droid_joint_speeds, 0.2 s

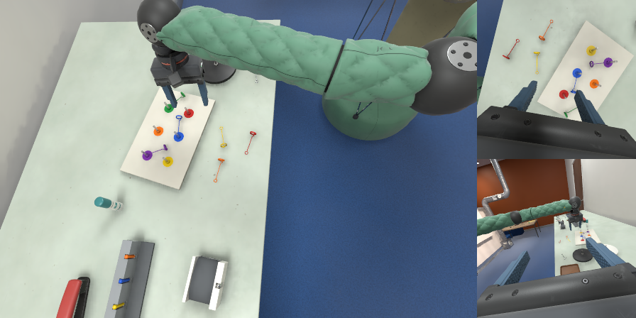R joints 5 30 31 142 -85 72 -19, 526 -329 301, 60 80 -7, 80 -60 1, 110. L joints 88 16 -86 69 -108 97 112, 967 22 132, 13 22 -97, 87 -50 1, 74. Torso joints 595. Camera 978 432 692, -7 -34 -94, -86 50 -12

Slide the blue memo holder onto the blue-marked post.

[0.00, 0.00, 0.00, 0.00, 0.00, 0.00, 0.00, 0.00, 0.02, 0.06, 0.01, 0.14, 0.02, 0.05, 0.06, 0.33, 0.000]
